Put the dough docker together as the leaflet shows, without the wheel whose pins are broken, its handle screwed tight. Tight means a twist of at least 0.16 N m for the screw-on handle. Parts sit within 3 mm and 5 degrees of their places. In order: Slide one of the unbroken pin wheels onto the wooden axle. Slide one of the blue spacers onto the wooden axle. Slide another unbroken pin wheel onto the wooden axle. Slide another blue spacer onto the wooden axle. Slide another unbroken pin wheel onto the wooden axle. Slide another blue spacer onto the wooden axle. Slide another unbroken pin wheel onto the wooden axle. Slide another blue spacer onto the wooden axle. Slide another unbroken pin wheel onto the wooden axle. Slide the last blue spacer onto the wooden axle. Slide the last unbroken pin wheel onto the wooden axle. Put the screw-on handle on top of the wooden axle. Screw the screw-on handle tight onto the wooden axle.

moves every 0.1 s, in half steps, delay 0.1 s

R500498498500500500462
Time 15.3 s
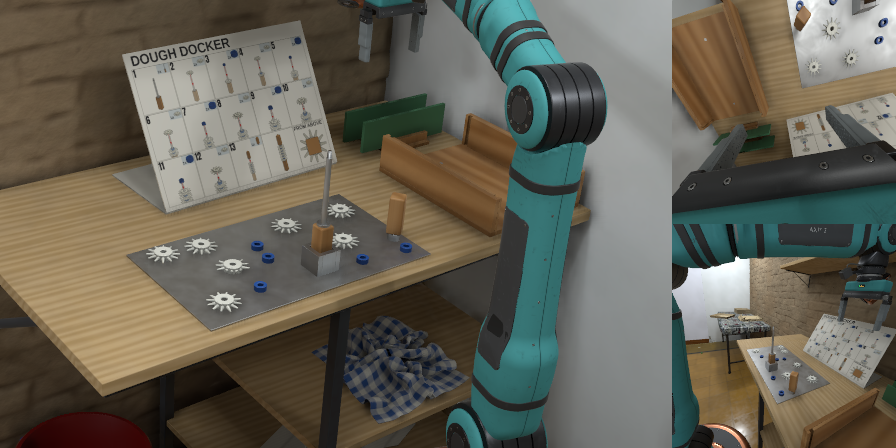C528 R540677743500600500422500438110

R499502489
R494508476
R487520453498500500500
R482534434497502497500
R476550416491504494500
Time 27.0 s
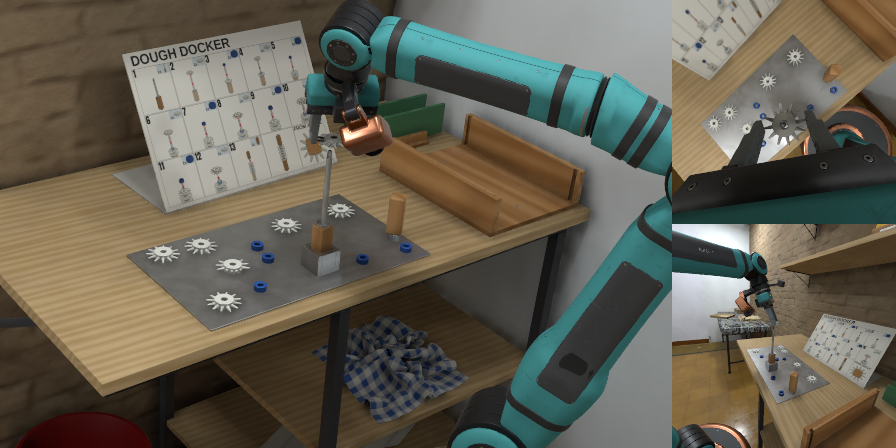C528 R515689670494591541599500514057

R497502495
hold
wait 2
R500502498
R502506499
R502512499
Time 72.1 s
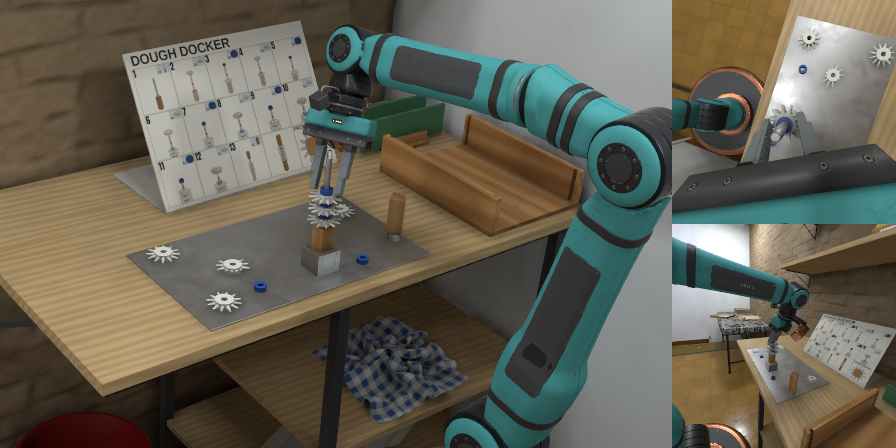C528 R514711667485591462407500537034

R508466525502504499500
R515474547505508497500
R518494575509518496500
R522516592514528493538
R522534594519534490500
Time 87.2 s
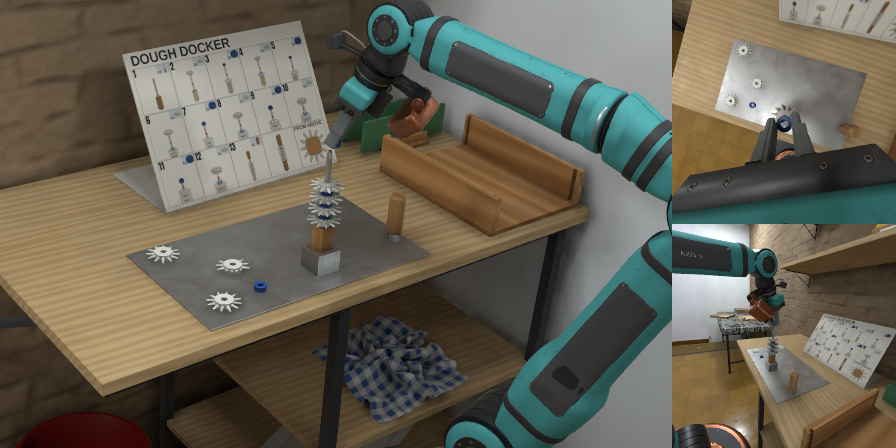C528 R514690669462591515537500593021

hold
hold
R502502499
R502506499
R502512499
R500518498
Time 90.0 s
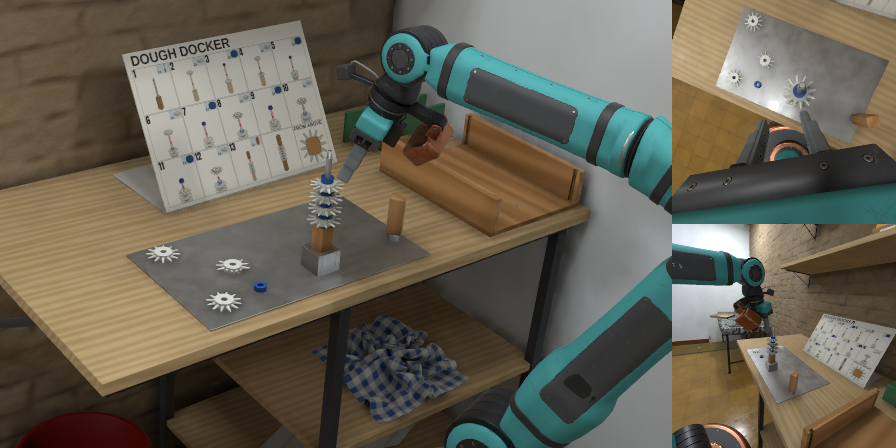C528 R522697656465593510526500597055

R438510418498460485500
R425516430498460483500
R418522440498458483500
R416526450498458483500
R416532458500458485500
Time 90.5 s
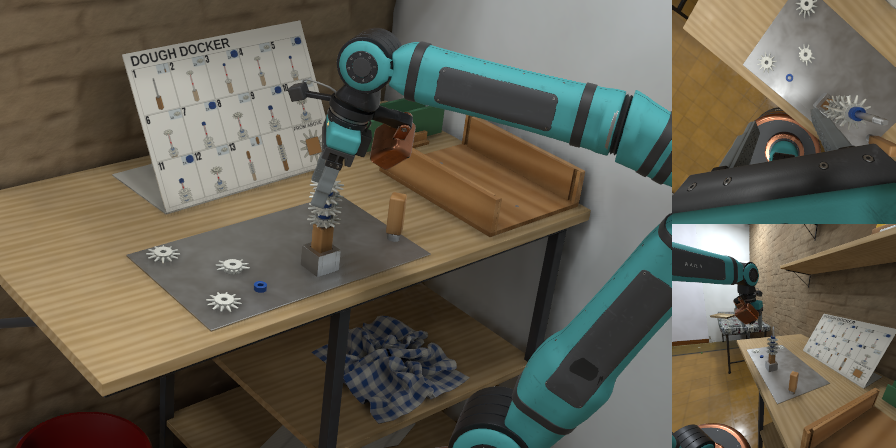C528 R508700640475597500496499600073

R417536463500458485500
R420540467501458486500
R420546474504458484500
R423554479506458485500
R424564483505460487500
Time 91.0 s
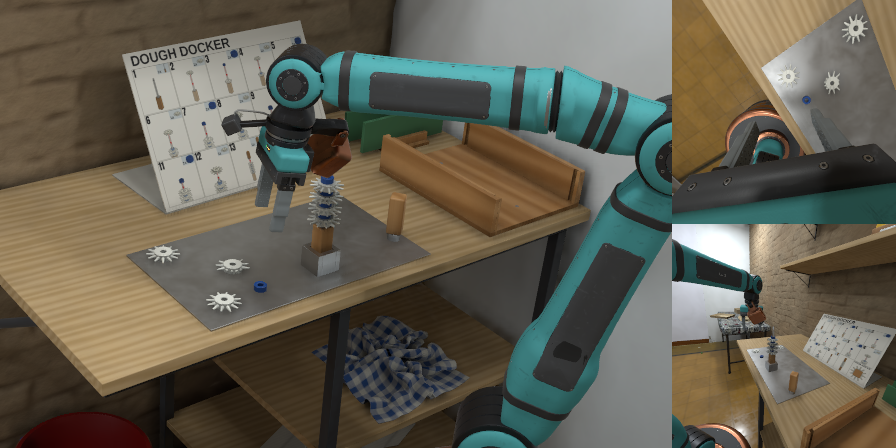C528 R490708632488599496464500593073

R431578487505460487500
R440592493507460487500
R456600501507464489500
R473600508506472493500
R493584511505482497500
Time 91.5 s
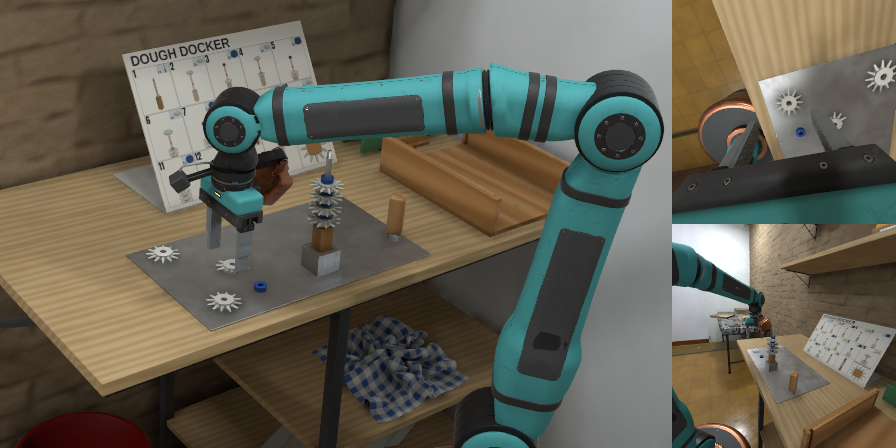C528 R476728631499600498438501578073

R504564509
R507538506
R505520503500500500500
R504508501
hold
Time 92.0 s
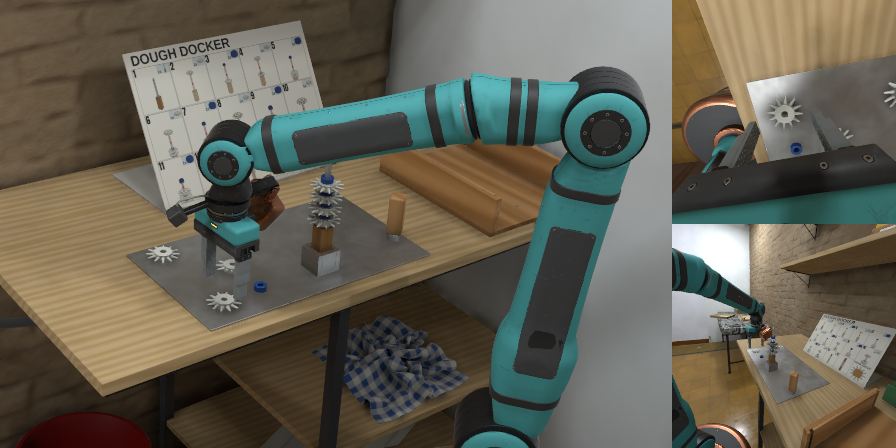C528 R476740632500600500433500575073

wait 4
R504496499
hold
hold
hold
R502510500
R501522502500502500500
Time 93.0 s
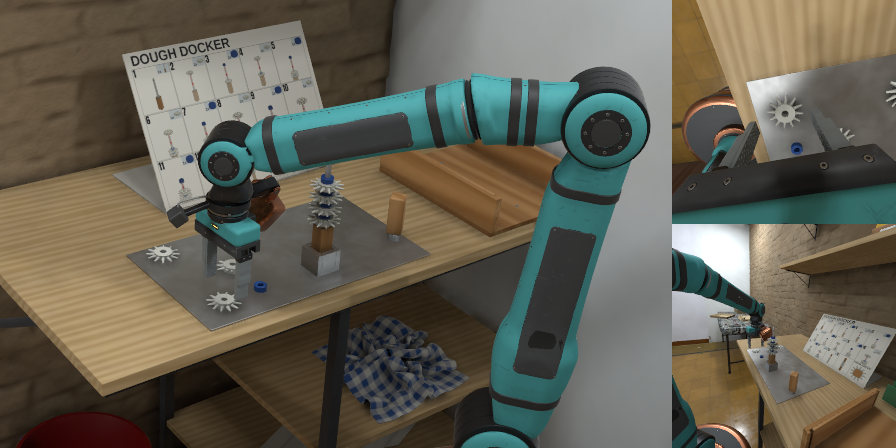C528 R476740632500600500433500575073

R501536502
R502540500
R502534500
R502522500
R502508500
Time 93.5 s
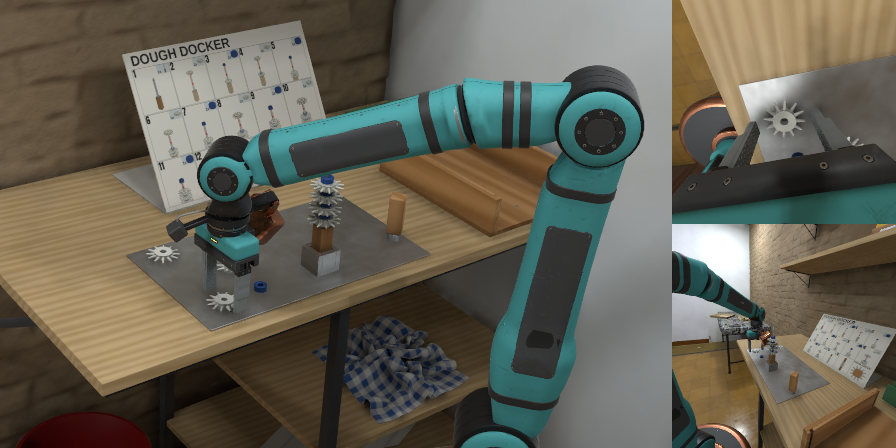C528 R476747633500600500434500575073

R502502499
hold
R502498499500500500460
R502498500500500500460
R502498500500500500460
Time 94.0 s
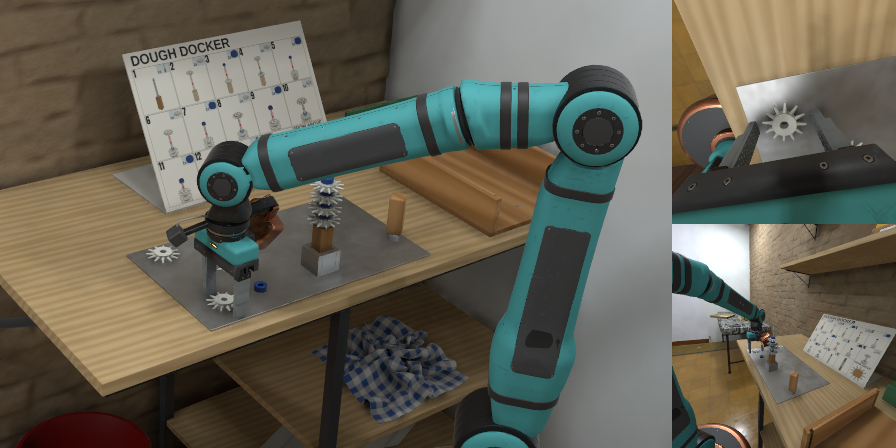C528 R476748633500600500434500575067

R502498500500500500490
R502498499500500502490
R502498499500500502490
hold
hold
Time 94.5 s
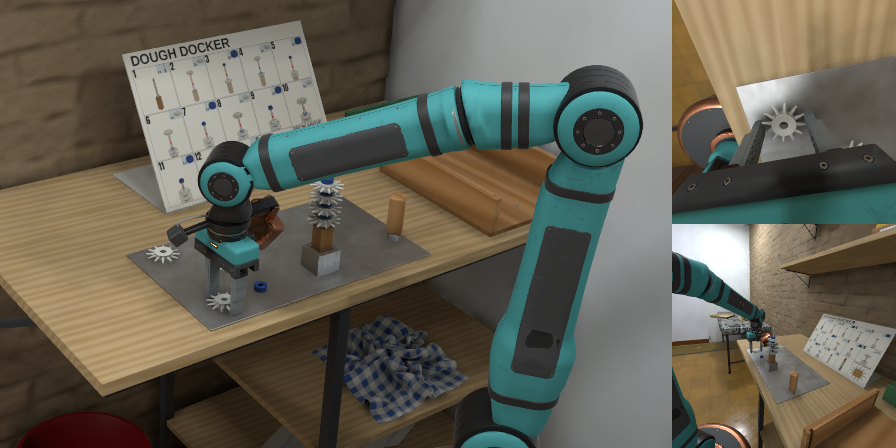C528 R476748633500600500434500575055

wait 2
R504482501
R505464503
R512438509
R519418515500498500500
R529398524500494500500
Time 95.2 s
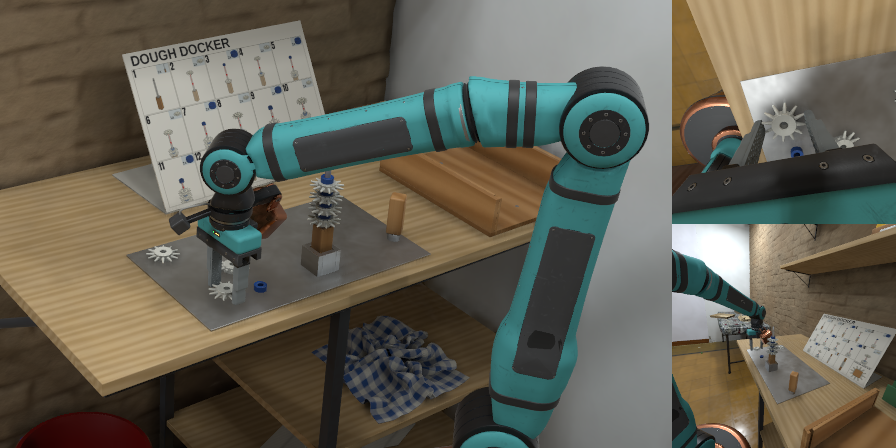C528 R477742634500600500434500575055

R537388532500492500500
R546388540502490499500
R549390543502488499500
R554394547500488498500
R556396549500488500500
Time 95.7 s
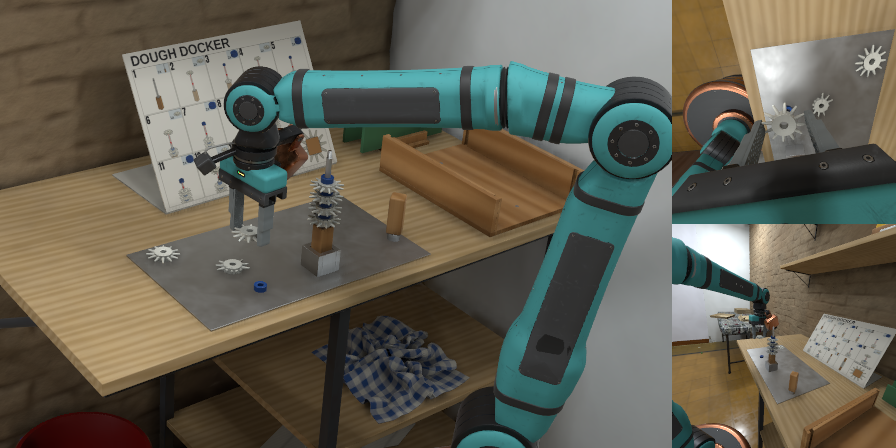C528 R486718642500600500429500570055

R561400552500488500500
R564404557502486500500
R569412561500486498500
R572420566500488498500
R576436567500492498500
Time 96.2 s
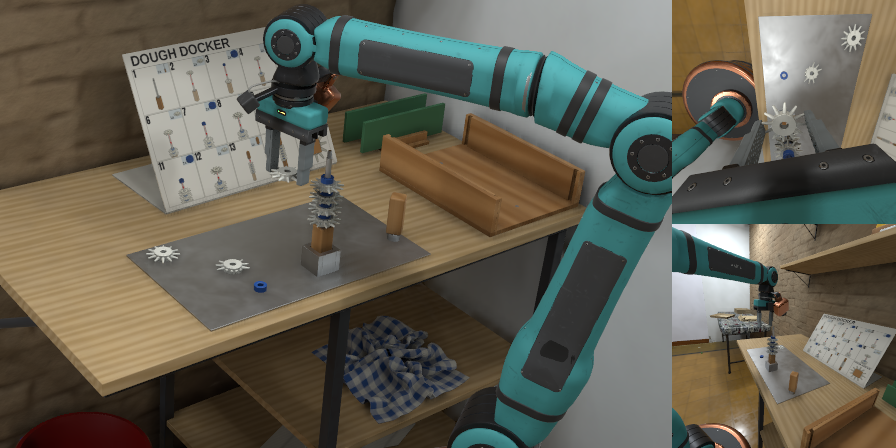C528 R499697654500600499422500563055

R574456566502492500500
R564478557
R551496544
R532504529
R519508515
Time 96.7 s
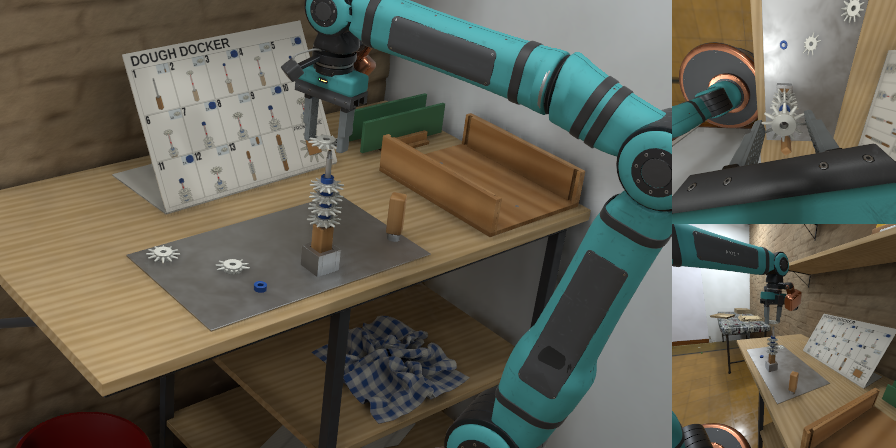C528 R513690667499600499420500559055

R509504506
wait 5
R500498498
hold
hold
R501500496
R501504496
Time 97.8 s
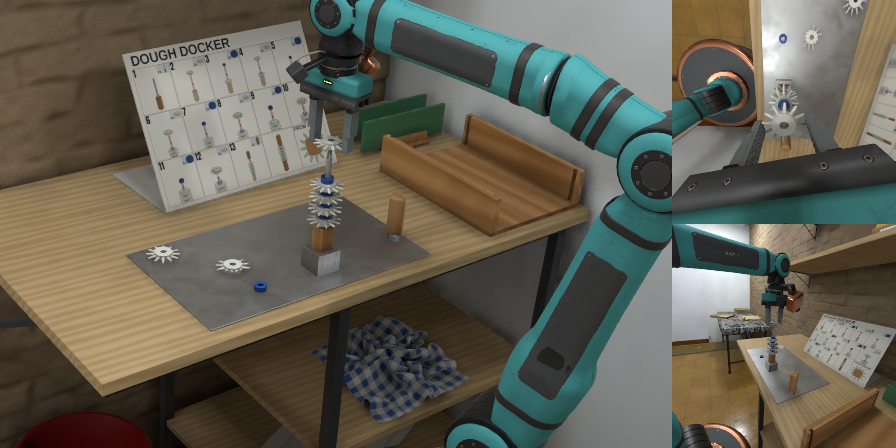C528 R514691669500600500419500559055

R501512496
R502520499
R502528499
R502532499
R500540498
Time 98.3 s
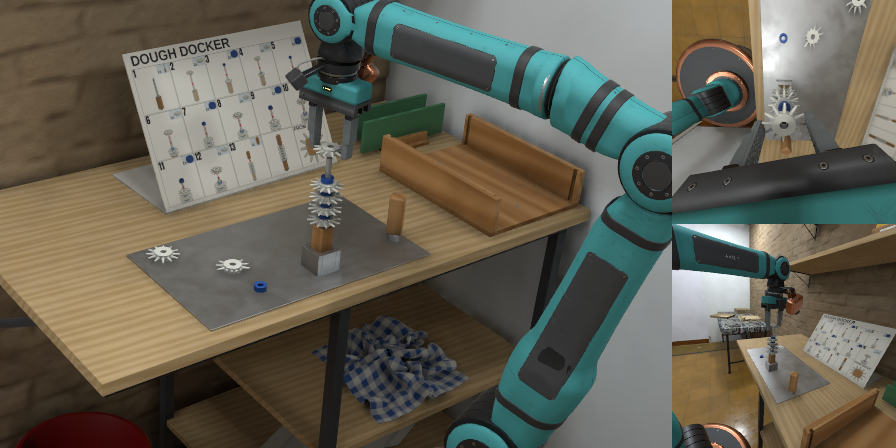C528 R514694668500600500419500559055

R500546498
R500544498
R502530499500500500515
R502514499
hold
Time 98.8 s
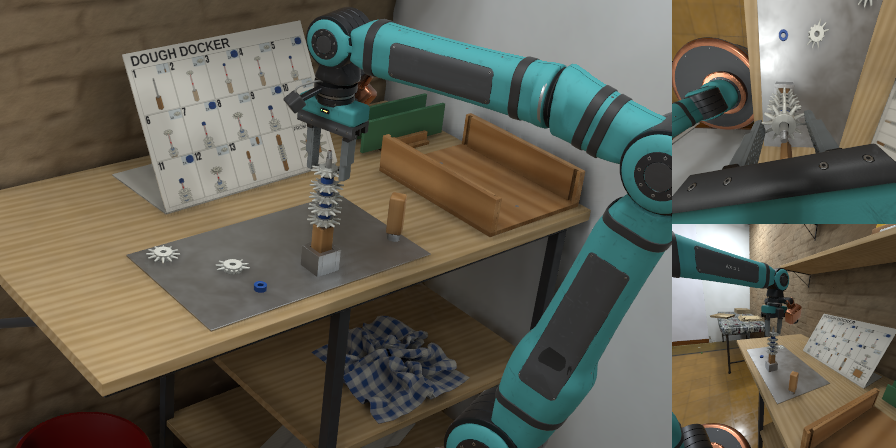C528 R514703668500600500419500559055

hold
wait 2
R499482496
R494468490
R473458475500494500500
R453462457500486500500
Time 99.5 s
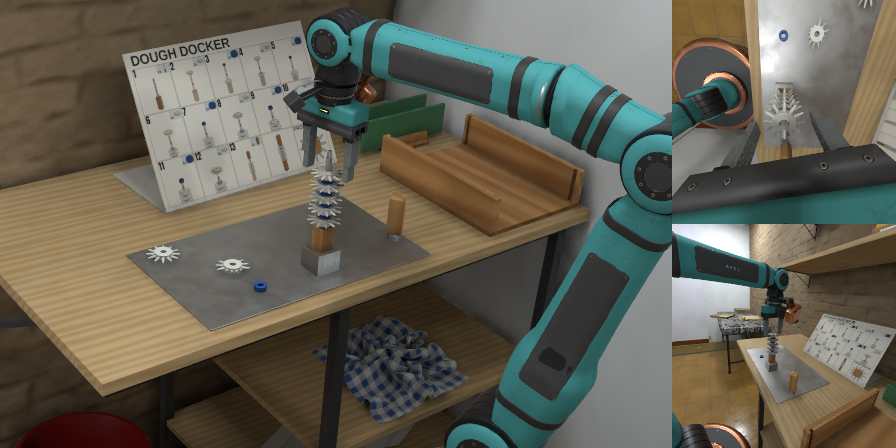C528 R514702668500600500419500559070

R431488437500472500500
R421516429500462500468
R423546429500456500500
R434562436500454500500
R444574445500452502500
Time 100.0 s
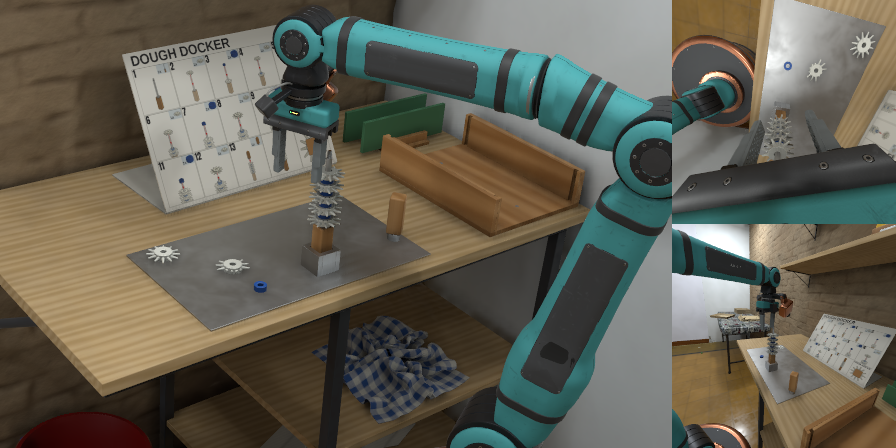C528 R500701656501600500409500541047

R452580453498452501500
R458590461498452501500
R465600466498454501500
R477608476500456502500
R489610487500460502500
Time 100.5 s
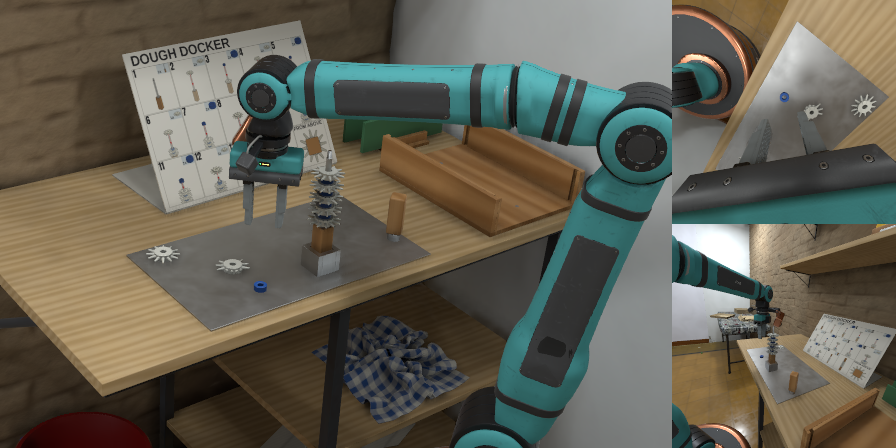C528 R489720646501600500400501506038

R504594501500472502500
R514570510500482502500
R517538513
R516518510
R509506506
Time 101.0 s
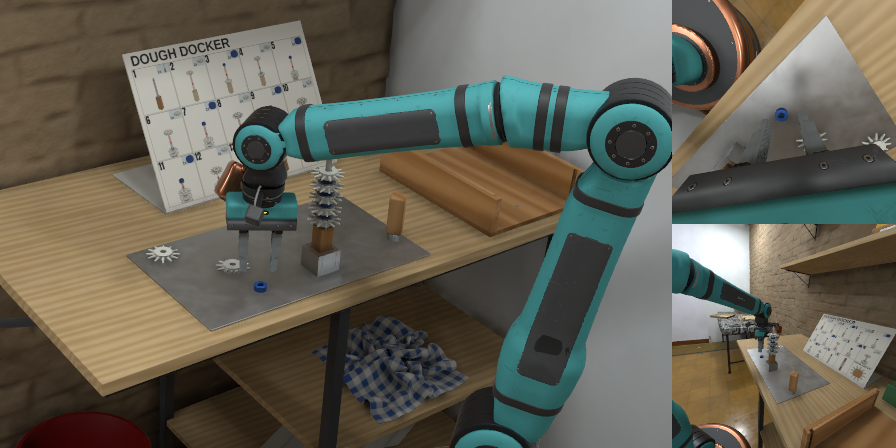C528 R489739645500600500401500485038

hold
hold
hold
R502510500
R502524500
R501538502
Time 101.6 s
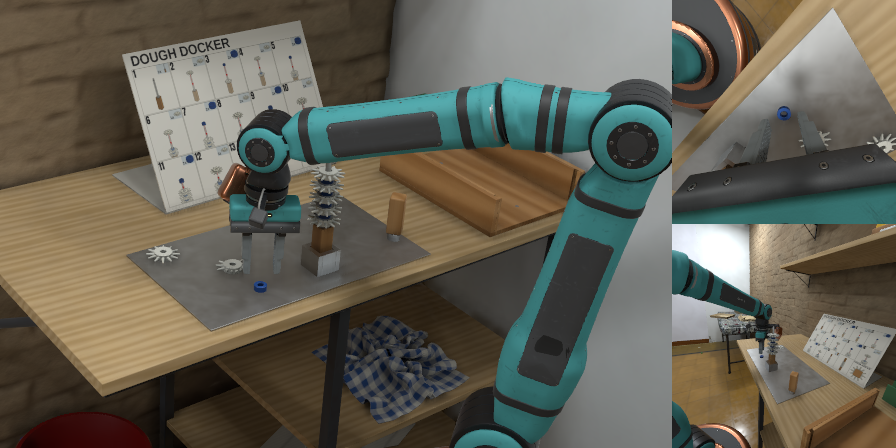C528 R490740646500600500401500485038

R500540500
R502534500
R502522499
hold
R502502499
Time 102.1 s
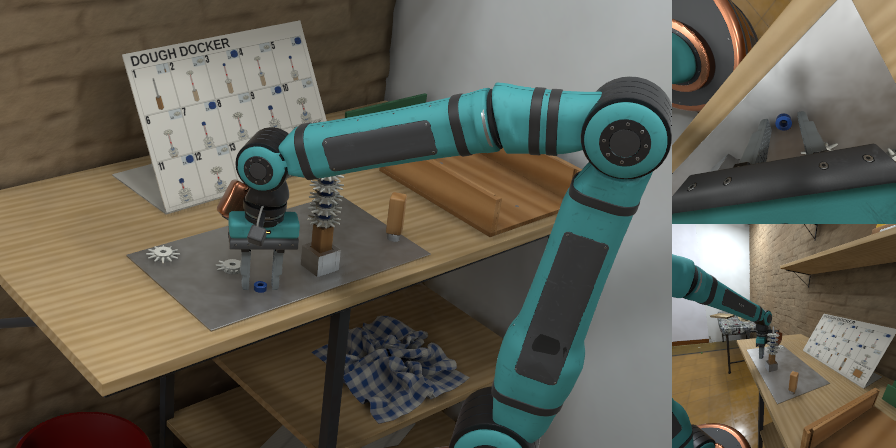C528 R490748647500600500401500485038

hold
R500498500500500500462
hold
hold
R502498499
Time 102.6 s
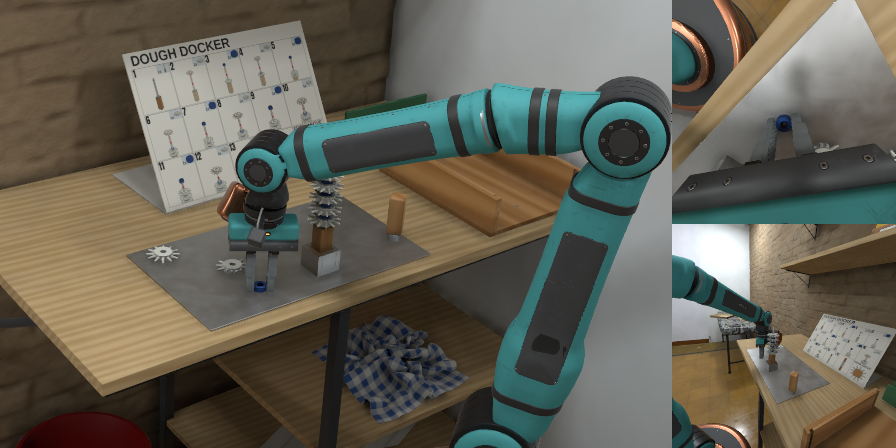C528 R490748647500600500401500485021

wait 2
R500484498
R499464498
R499434496
R500410498
R505388503
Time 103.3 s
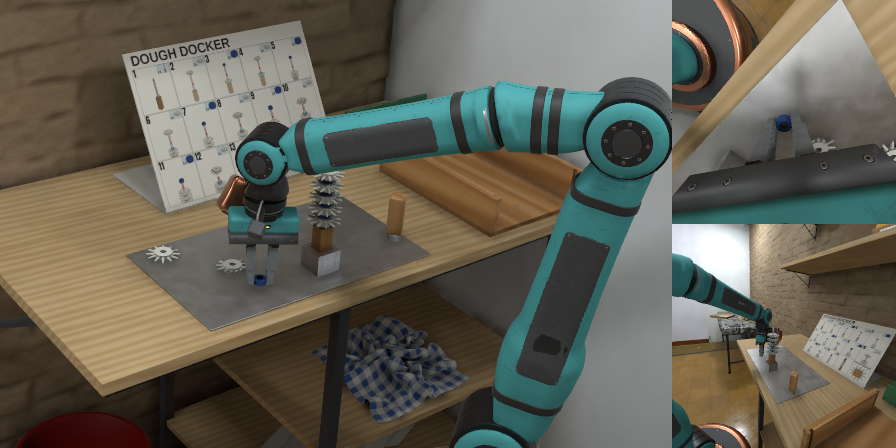C528 R489743646500600500401500485021

R514378510
R522374518
R531376524
R539378533
R546384538500500498500
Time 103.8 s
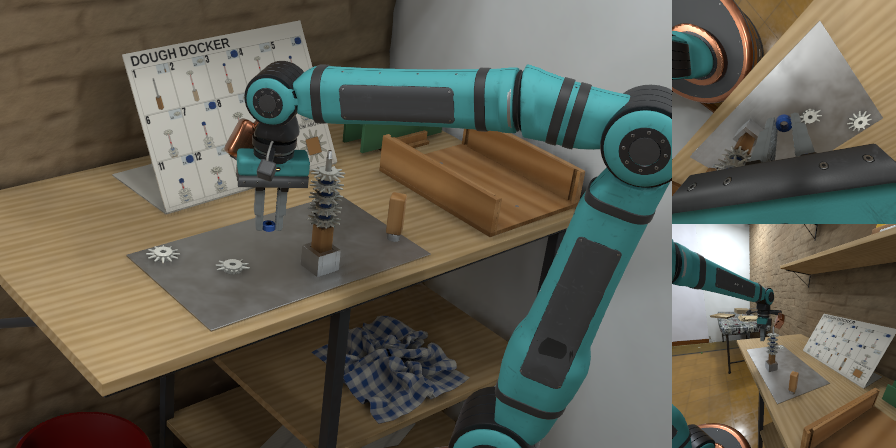C528 R492718649499600500401499485021

R555390545
R562398551
R568414556
R569434561
R563464553
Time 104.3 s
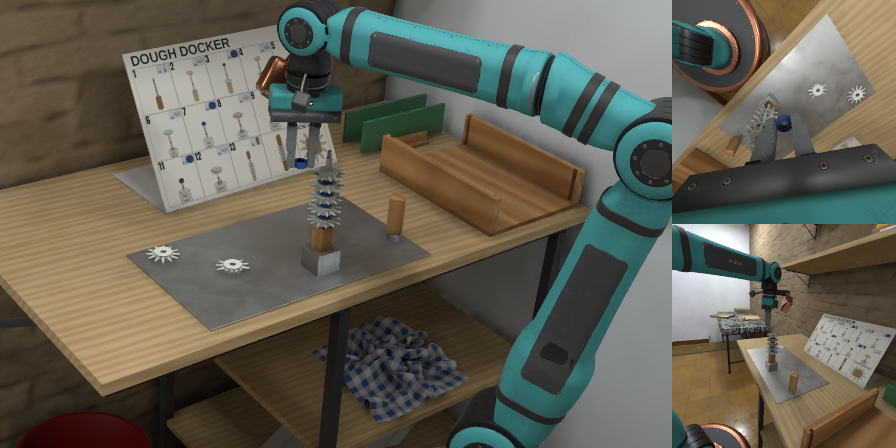C528 R504694659499600499401499486021

R551488542
R534504527
R520508517
R509506506
hold
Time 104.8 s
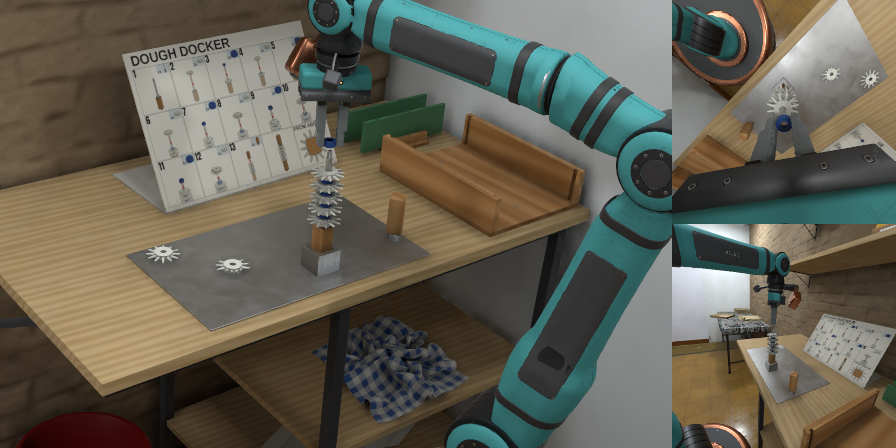C528 R514690668500600500401500485021

hold
hold
R500502498
R500504498
R500512498
R502516499
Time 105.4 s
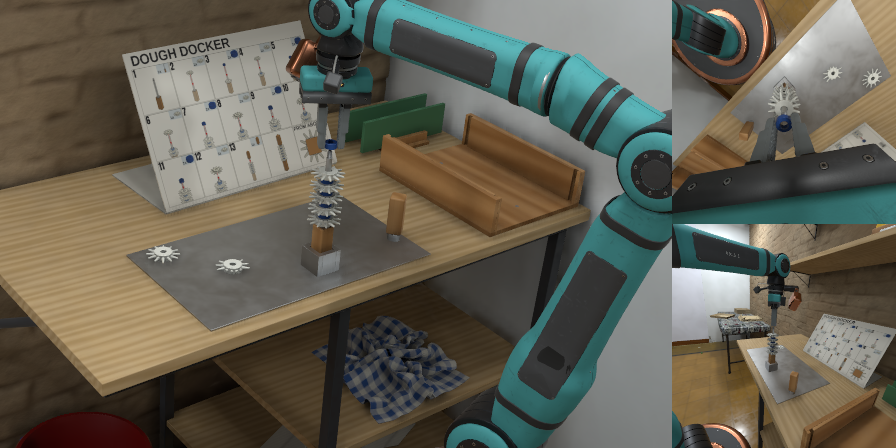C528 R514691668500600500401500485021

R502522499
R502524499
R500530498
R500534498
R502532499
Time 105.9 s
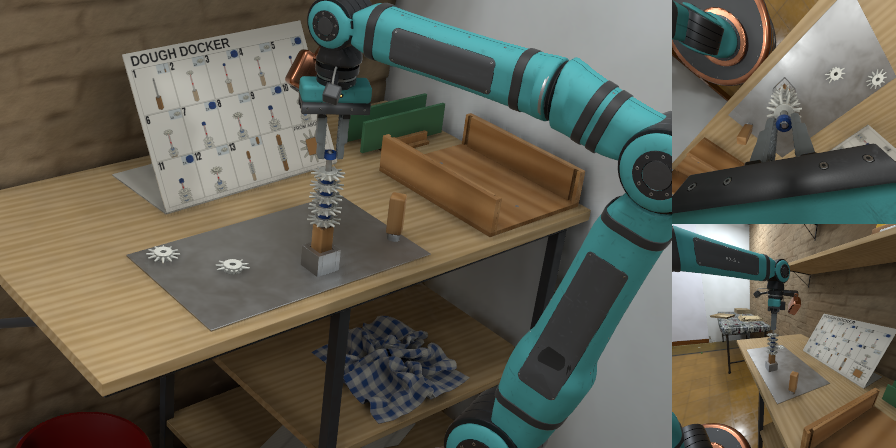C528 R514696668500600500401500485021

R502522499500500500513
R502510499
hold
hold
hold
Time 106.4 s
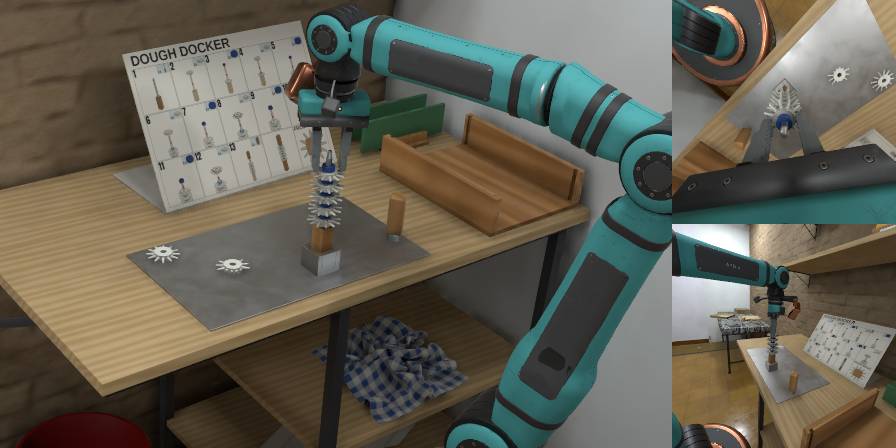C528 R514701668500600500401500485034

hold
R500484498
R500466498
R497436497
R492414498500498500500
R482396499500496500500
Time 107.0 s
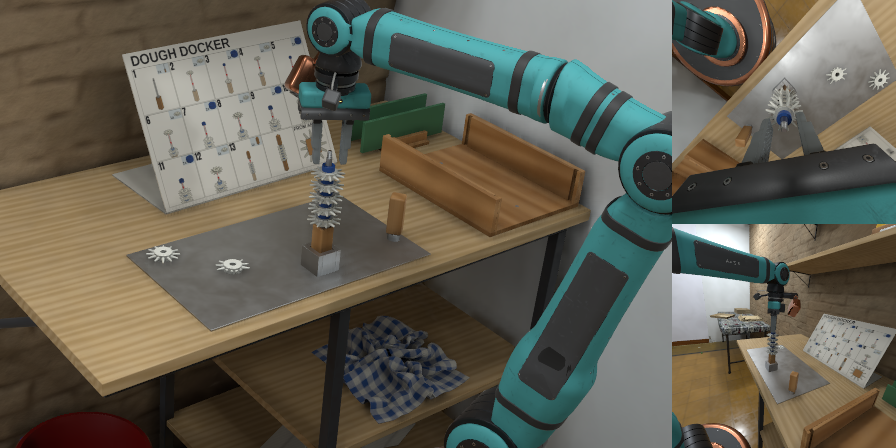C528 R514696668500600500401500485034

R471388499500494500538
R451396498500494500500
R435414496500494500500
R414452497500492500500
R404488496500492500500
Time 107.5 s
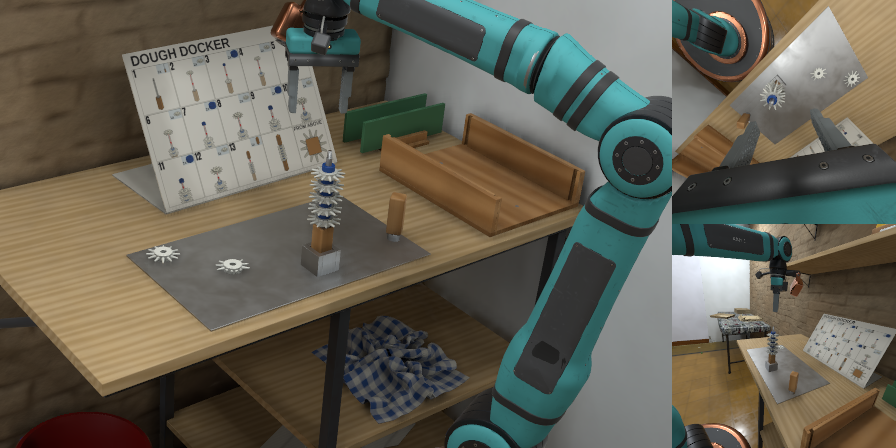C528 R506674668500600500402500482072

R398528497500490500500
R398556495500492500500
R404576496500490502500
R412586496500490502500
R418592498500490502500
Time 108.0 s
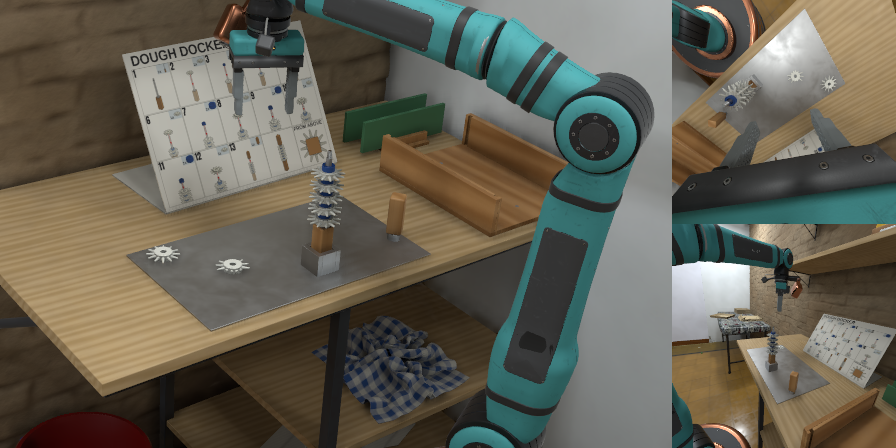C528 R484680668501600500403501475072

R422596497500490502500
R426600498500490502500
R431602497500490502500
R435604498500492500500
R436606498500492502500
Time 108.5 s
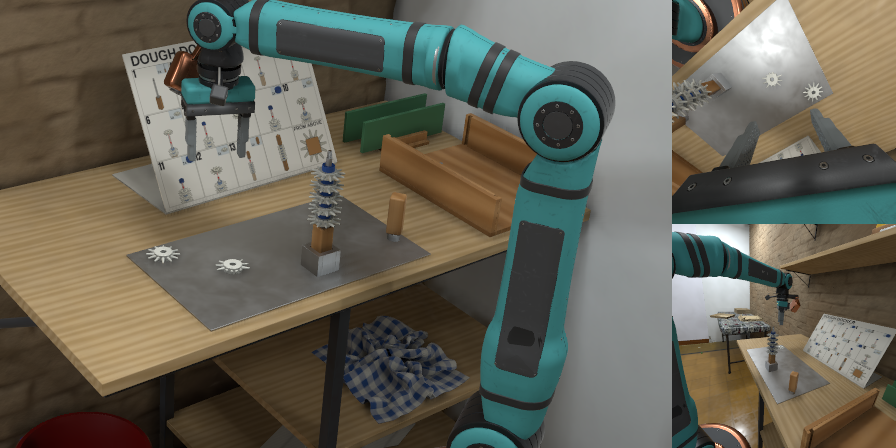C528 R466702667500600500405500468072

R439608497500492502500
R443606498500494502500
R449604497500494500500
R453596498
R465580499
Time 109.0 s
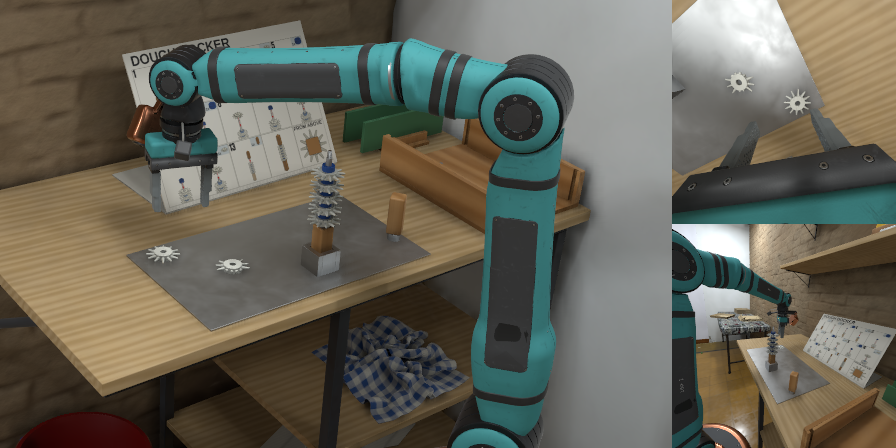C528 R452726667501600500407501462072

R475560500
R488536499
R494520499
hold
R502500500
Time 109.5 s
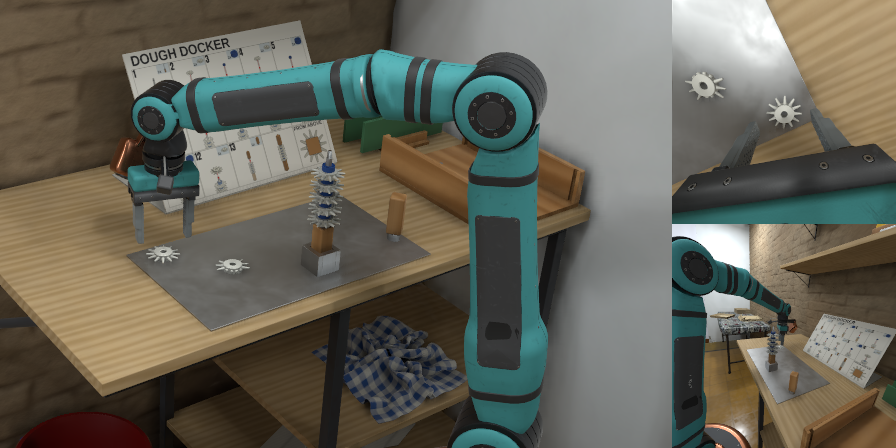C528 R447739667501600500408501461072

hold
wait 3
R504496501
hold
hold
hold
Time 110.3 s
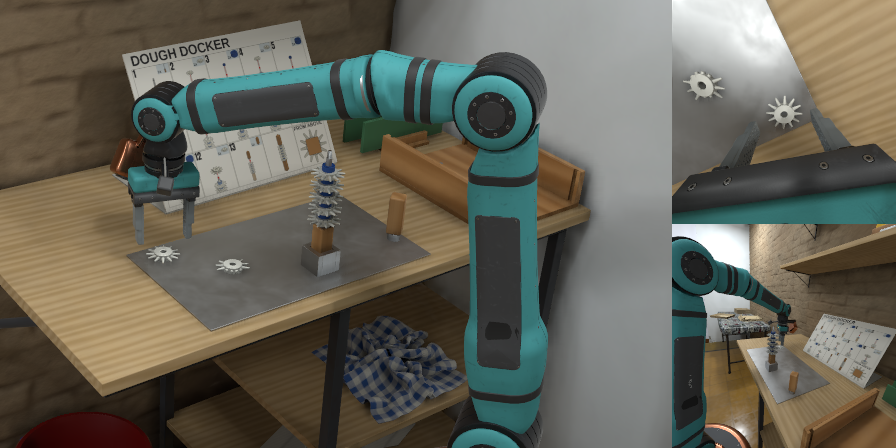C528 R447740667500600500408500462072

R502510500
R501522502
R501536502
R501540502
R502534500
R502522499
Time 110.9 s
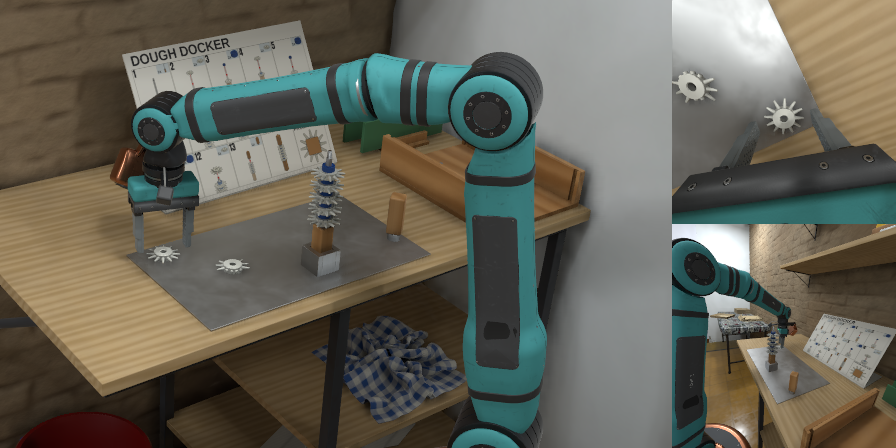C528 R446745667501600500408500462072

R502508499
hold
hold
R502498500500500502460
R502498500500500502460
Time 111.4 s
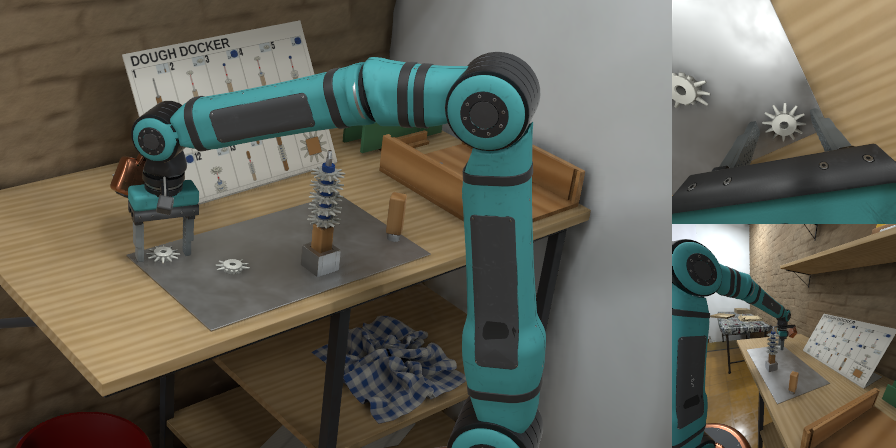C528 R447748667500600500408500462072

R502498500500500500460
R502498499500500500490
R502498499500500500490
R502496499500500500490
hold
hold
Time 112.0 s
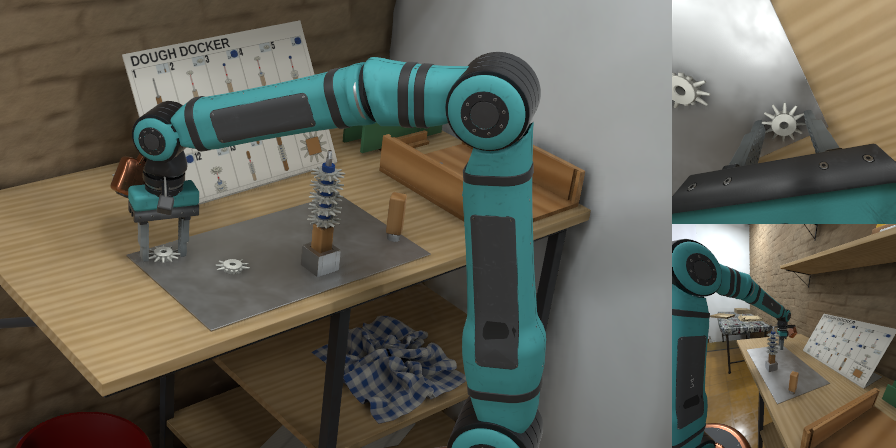C528 R447748667500600500408500462055

R502498500
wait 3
R504482499
R508464500
R520434501
R533414500
